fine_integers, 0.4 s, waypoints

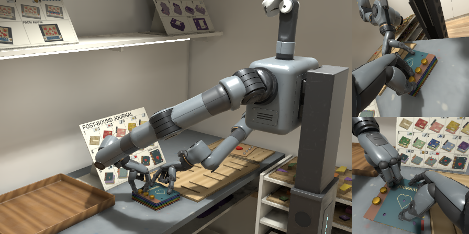R 450 183 47, 8 52 -85, 97 -23 -5, 55, tips 17 -2 123, 28 95 125, 6 44 75, -13 40 66. L 498 263 53, -3 -4 -100, 55 84 -5, 15, tips 17 -31 123, 25 -63 124, 6 -63 123, -13 -42 58. Base. Camera -517 1480 806, 55 -79 -27, -82 -58 3
45036,18276,4653,-21351,-16616,-5529,5507,1673,-230,12343,2793,9471,12548,560,4384,7472,-1311,4025,6624,49810,26280,5256,-8920,-29928,771,1532,1690,-3130,12291,2498,-6312,12429,560,-6313,12291,-1342,-4160,5751,0,0,0

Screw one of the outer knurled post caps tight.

45080,18069,3805,-21506,-16686,-5573,3968,1679,898,12443,2696,8600,12651,560,4384,7172,-1311,4025,6324,49547,26334,5159,5262,-30947,646,2611,1658,-2521,12262,2501,-6738,12416,560,-6969,12393,-1340,-4040,6273,13,1,-2
